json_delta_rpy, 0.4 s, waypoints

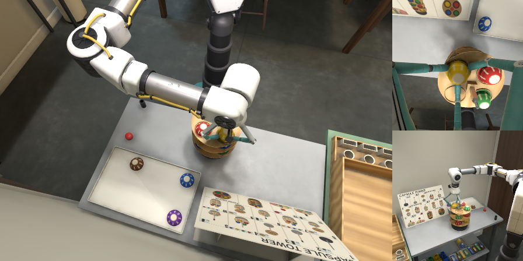R 505 -158 182, 0 0 -100, -82 -57 0, 48, tips 0 -29 169, 28 16 170, -27 16 170. Base. Camera 764 -328 879, -40 10 -91, 27 96 -1

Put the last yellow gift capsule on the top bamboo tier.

{"arm": {"position": {"x": 0.0, "y": 0.0, "z": -5.3}, "rotation": {"roll": 0.0, "pitch": 0.0, "yaw": -0.1}, "grip": 0.19, "thumb": {"thumb_x": 0.0, "thumb_y": 5.0, "thumb_z": -1.5}, "index": {"index_x": -10.1, "index_y": -4.9, "index_z": -3.6}, "middle": {"middle_x": 9.4, "middle_y": -3.7, "middle_z": -3.5}}}
